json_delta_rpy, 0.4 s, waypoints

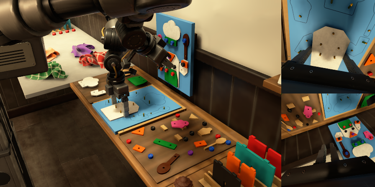R 505 -191 254, 66 30 -69, -24 95 19, 14. L 364 -33 30, 1 1 -100, 16 -99 0, 102. Base. Camera 153 -964 607, 27 83 -48, 94 -34 -6

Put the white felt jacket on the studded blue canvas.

{"right": {"position": {"x": 0.1, "y": 0.0, "z": 0.0}, "rotation": {"roll": -0.1, "pitch": 0.0, "yaw": 0.0}}, "left": {"position": {"x": 0.0, "y": 0.5, "z": 3.3}, "rotation": {"roll": -0.1, "pitch": 0.0, "yaw": 0.0}, "grip": 1.00}, "base": {"forward": -0.1, "left": 0.0, "turn_left": 0.0}}
